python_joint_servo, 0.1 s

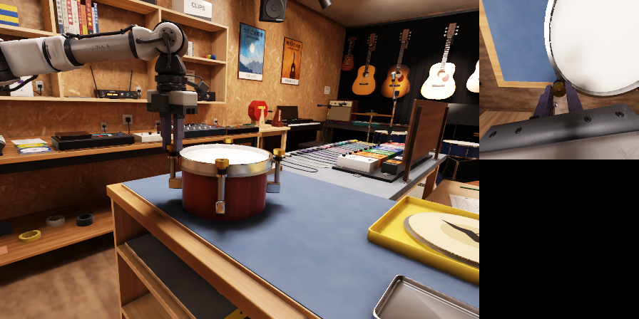R joints -64 98 78 105 -102 -99 123, 707 86 147, -1 -1 -100, 24 -97 0, 24. Torso joints 585. Base. Camera 394 -431 263, 70 67 -24, 70 -71 5
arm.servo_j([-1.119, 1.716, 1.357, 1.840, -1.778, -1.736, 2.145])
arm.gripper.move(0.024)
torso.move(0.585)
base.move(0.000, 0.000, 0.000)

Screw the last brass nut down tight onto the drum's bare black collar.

arm.servo_j([-1.119, 1.714, 1.355, 1.841, -1.777, -1.738, 2.166])
arm.gripper.move(0.000)
